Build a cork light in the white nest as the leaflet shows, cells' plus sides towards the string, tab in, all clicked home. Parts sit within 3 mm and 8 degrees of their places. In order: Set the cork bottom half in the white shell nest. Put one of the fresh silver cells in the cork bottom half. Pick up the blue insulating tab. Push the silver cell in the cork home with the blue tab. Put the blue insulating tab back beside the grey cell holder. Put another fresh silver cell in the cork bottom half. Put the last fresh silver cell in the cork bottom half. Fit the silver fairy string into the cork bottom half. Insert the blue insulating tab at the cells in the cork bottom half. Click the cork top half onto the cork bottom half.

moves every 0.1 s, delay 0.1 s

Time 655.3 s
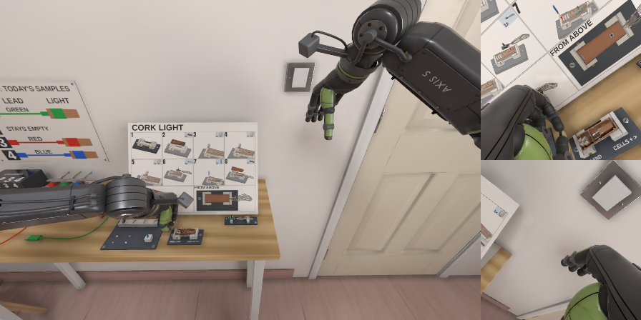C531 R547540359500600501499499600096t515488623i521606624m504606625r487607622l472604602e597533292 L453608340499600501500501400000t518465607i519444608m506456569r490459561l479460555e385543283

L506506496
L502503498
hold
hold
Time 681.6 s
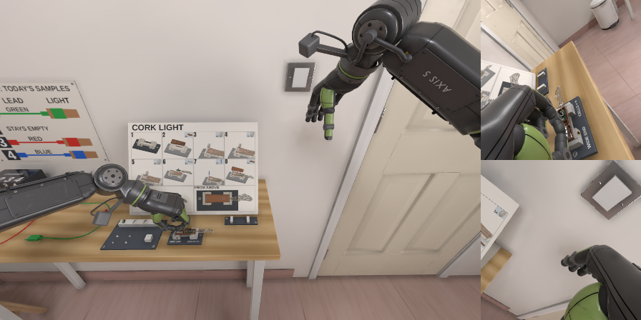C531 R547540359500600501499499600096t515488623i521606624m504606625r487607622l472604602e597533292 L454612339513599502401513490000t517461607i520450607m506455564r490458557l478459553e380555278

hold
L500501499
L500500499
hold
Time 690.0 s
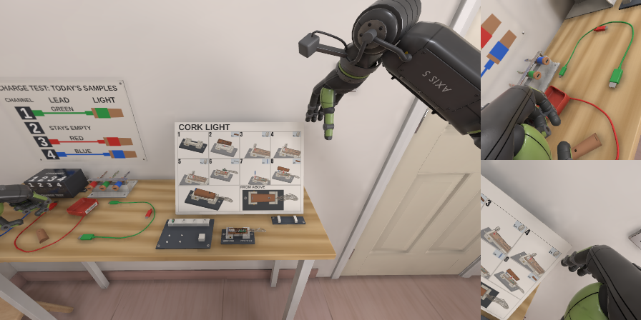C531 R548540359500600501499499600096t515488623i521606624m504606625r487607622l472604602e598533292 L354602340502600501439502421012t518472606i518434608m506456574r490459566l479461560e368554254

R501499499 L501505499
L500512499
L499520499
L499525498500499501500
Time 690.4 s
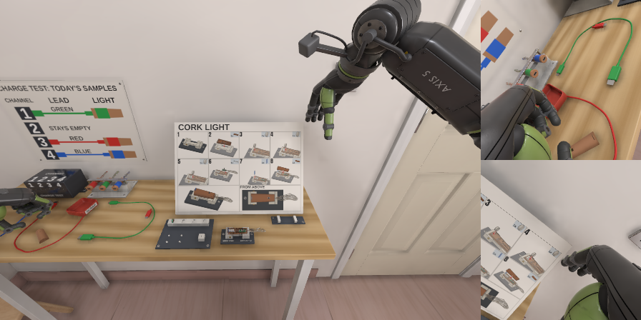C531 R547540359500600501499499600096t515488623i521606624m504606625r487607622l472604602e597533292 L354607340502600501439502421012t518472606i518434608m506456574r490459566l479461560e368556254

L500523498
L500518499
L501514499501500500500
L501511499
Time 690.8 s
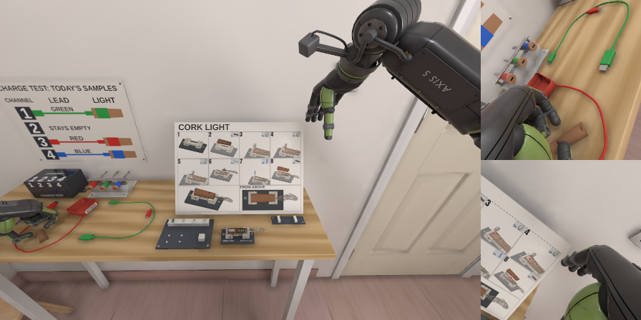C531 R547540359500600501499499600096t515488623i521606624m504606625r487607622l472604602e597533292 L354616340501600501439502421012t518472606i518434608m506456574r490459566l479461560e368558255

L501507499
L501504499
hold
hold
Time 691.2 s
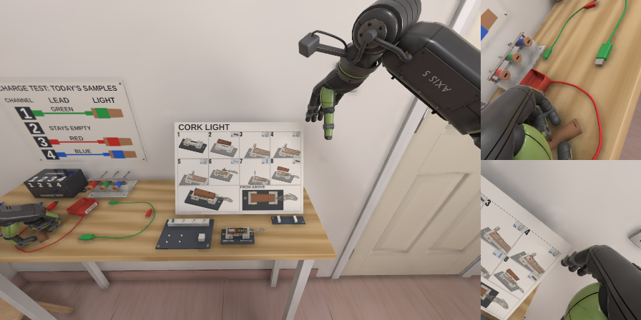C531 R547540359500600501499499600096t515488623i521606624m504606625r487607622l472604602e597533292 L354619339501600502439502421012t517472606i518434608m506456574r490459566l479461560e368559255

Lt500495500i500505500
hold
hold
Li501505500
Lt500503500i500501500
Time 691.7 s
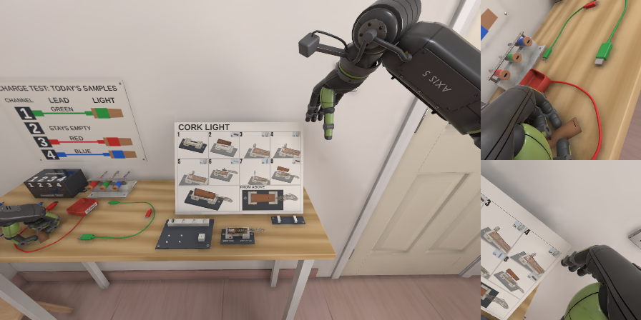C531 R547540359500600501499499600096t515488623i521606624m504606625r487607622l472604602e597533292 L354619339501600501439502421006t517468606i518438608m506456574r490459566l479461560e368559255

Lt500501499i500502499m500500498r500500498l500500498
Lm500500497r500500497l500500497
Lt500498499i500503499m500500497
Lm500500497r500500497l500500498
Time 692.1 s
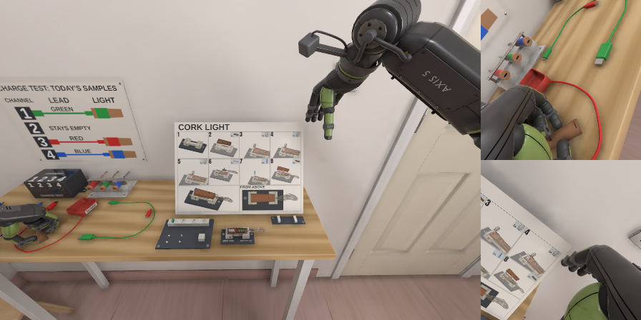C531 R547540359500600501499499600096t515488623i521606624m504606625r487607622l472604602e597533292 L354619339501600501439502421007t517470606i518439608m507456572r490459564l479461558e368559255

Ll500499498
L501499500m500500498r499499498
hold
Ll500500499
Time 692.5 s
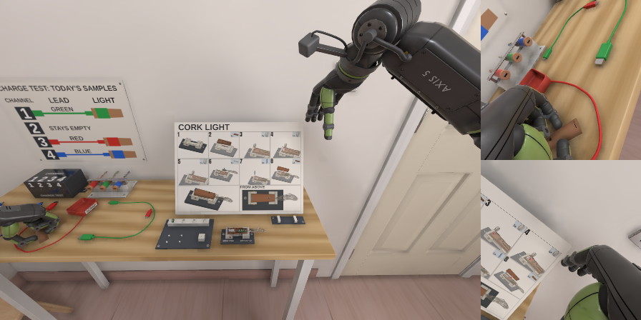C531 R547540359500600501499499600096t515488623i521606624m504606625r487607622l472604602e597533292 L354619340501600502439502421006t518469606i518439608m507456569r490459561l479460556e368559255

L501498499
L501496499
L501493499
L501491499
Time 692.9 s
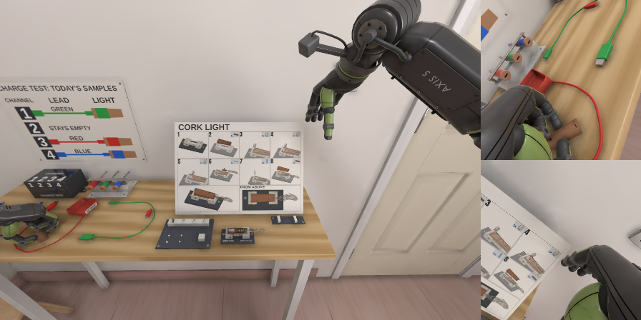C531 R547540359500600501499499600096t515488623i521606624m504606625r487607622l472604602e597533292 L354618339501600501439502421006t518469606i518439608m507456569r490459561l478460555e368559255

L501493499
hold
hold
L502496499500504500500
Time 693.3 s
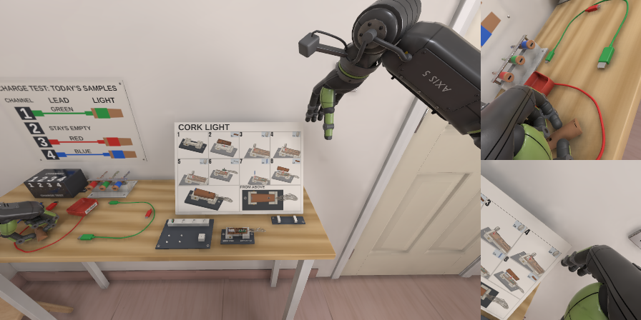C531 R547540359500600501499499600096t515488623i521606624m504606625r487607622l472604602e597533292 L354616339501600502439502421006t518469606i518439608m507456569r490459561l478460555e368558254

L503492499500508500500
L507489500500513500500
L512487500500517500500
L521486501500518500500
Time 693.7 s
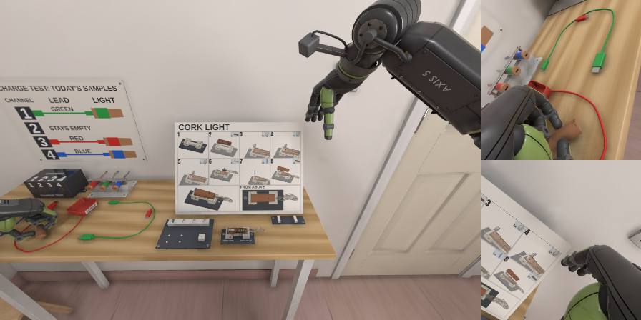C531 R547540359500600501499499600096t515488623i521606624m504606625r487607622l472604602e597533292 L356613340502600501426502433006t518469606i518439608m507456569r490459561l478460555e369558259

Re499500501 L527485501500518500500e504493509
L533485501500519500500e504493507
L536487501500519500500e504495507
L539489501500518500500e504495507
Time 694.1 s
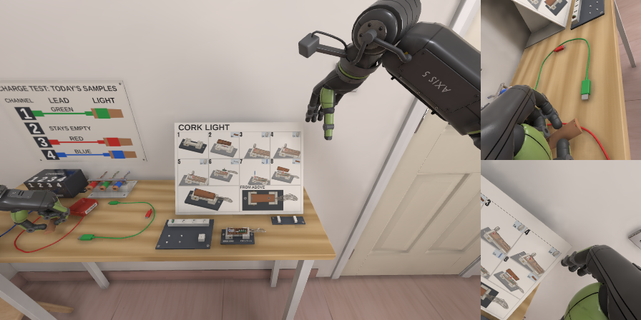C531 R547540359500600501499499600096t515488623i521606624m504606625r487607622l472604602e598533292 L369608340501600501410502456006t518469606i518439608m507456569r490459561l478460555e371556262

L541490500500518500500
L544490500500519500500
L546490501500519500500
L546492501500518500500
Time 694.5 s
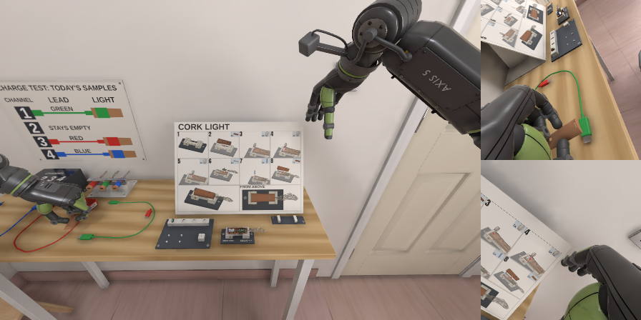C531 R547539359500600501499499600096t515488623i521606624m504606625r487607622l472604602e597533292 L387603341501600500402501482006t518469606i518439608m507456569r490459561l478460555e372554266

L547493500500518499500
L548493500500518499500e510495518
L550493500500518500500e512493520
L550494499500518500500e513496520
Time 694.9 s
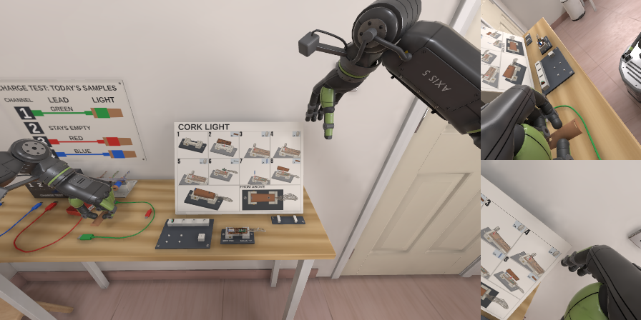C531 R547540359500600501499499600096t515488623i521606624m504606625r487607622l472604602e597533292 L408601341501600500400501509006t518469606i518439608m507456569r490459561l478460555e376552273

L551495499500519499500e516497523
L551495499500519499500
L551496500500518500500
L550497499500518500500
